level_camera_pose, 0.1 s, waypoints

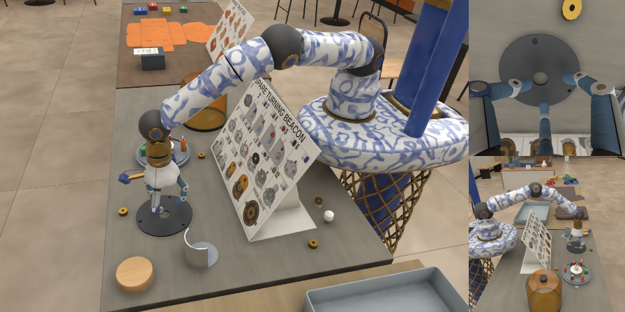R -161 687 693, 0 100 3, 15 -3 99, 56, tips 0 -34 135, 35 18 146, -33 13 148. Base. Camera 722, 2 60 80, 100 -4 0
R460672423500600503515497599056t500500500i500500500m500500500 B500500500

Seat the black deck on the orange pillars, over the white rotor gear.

R459672422500600501515499599056
